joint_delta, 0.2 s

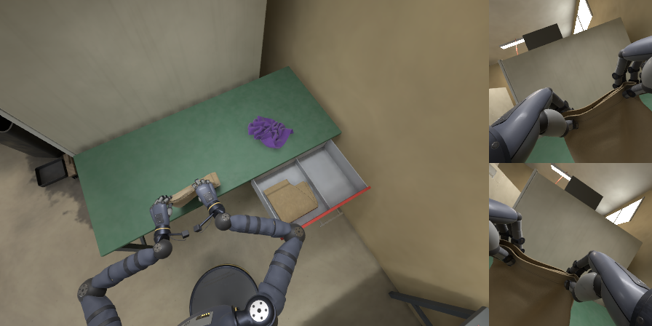R joints 60 50 -58 122 12 -57 70, 614 -140 1193, 64 23 -73, 74 8 67, 0, tips 16 45 122, 22 59 127, 4 57 126, -13 49 122, -28 52 109. L joints 70 26 -76 115 -2 -78 92, 607 -10 1183, 66 -28 -70, -74 -9 -66, 0, tips 15 -37 126, 21 -52 126, 3 -51 127, -13 -47 121, -28 -49 109. Torso joints 788. Base. Camera 273 -229 2183, 35 -15 -92, -36 -93 1

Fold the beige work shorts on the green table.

R495502499502493503504500t505533479i496473487m500487494r500500500l500500500 L497501497501496501503500t507452471i497526487m502515491r500499500l500499500 T522
